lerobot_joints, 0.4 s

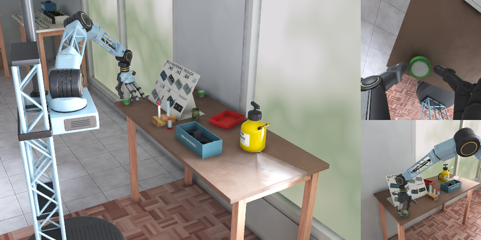R joints -78 66 -32 73 37 52 93, 474 700 829, 1 -2 -100, 58 -81 2, 58, tips 0 -42 176, 30 125 157, 0 39 178, -30 124 157. Torso joints 560. Base. Camera -65 -1912 1855, 30 86 -41, 94 -33 0
{"j1.pos": -77.6, "j2.pos": 66.1, "j3.pos": -32.0, "j4.pos": 73.2, "j5.pos": 36.7, "j6.pos": 51.7, "j7.pos": 92.6, "grip.pos": 38, "thumb_x.pos": 0.0, "thumb_y.pos": -42.3, "thumb_z.pos": 175.9, "index_x.pos": 30.3, "index_y.pos": 124.7, "index_z.pos": 156.7, "middle_x.pos": 0.0, "middle_y.pos": 38.9, "middle_z.pos": 177.9, "ring_x.pos": -30.3, "ring_y.pos": 124.4, "ring_z.pos": 157.4, "t1.pos": 560.0, "forward.pos": 0.0, "left.pos": 0.0, "turn_left.pos": 0.0}

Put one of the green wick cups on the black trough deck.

{"j1.pos": -77.6, "j2.pos": 66.1, "j3.pos": -32.0, "j4.pos": 73.3, "j5.pos": 36.8, "j6.pos": 51.6, "j7.pos": 92.5, "grip.pos": 30, "thumb_x.pos": 0.0, "thumb_y.pos": -36.0, "thumb_z.pos": 176.0, "index_x.pos": 30.3, "index_y.pos": 124.1, "index_z.pos": 156.9, "middle_x.pos": 0.0, "middle_y.pos": 31.1, "middle_z.pos": 177.5, "ring_x.pos": -30.3, "ring_y.pos": 123.8, "ring_z.pos": 157.4, "t1.pos": 560.0, "forward.pos": 0.0, "left.pos": 0.0, "turn_left.pos": 0.0}
